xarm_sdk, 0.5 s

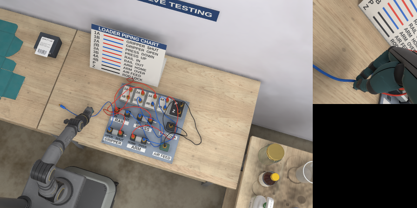R 492 -22 41, 0 -6 -100, 100 -7 0, 0, tips 13 32 105, 14 45 106, 5 37 56. Base. Camera 107 -496 1957, 28 7 -96, 30 -95 2
arm.set_servo_cartesian([492.4, -22.0, 40.8, -180.0, 3.2, 86.0])
arm.set_gripper_position(0)
arm.move_thumb(12.9, 32.3, 105.5)
arm.move_index(14.4, 44.6, 106.0)
arm.move_middle(5.3, 36.8, 55.5)
base.move(0.0, 0.0, 0.0)

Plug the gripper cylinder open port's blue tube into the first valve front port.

arm.set_servo_cartesian([491.7, -28.5, 31.4, -180.1, 4.2, 85.9])
arm.move_thumb(13.3, 41.5, 102.6)
arm.move_index(15.4, 34.5, 102.3)
arm.move_middle(5.3, 36.8, 56.0)
base.move(-0.1, 0.2, 0.0)
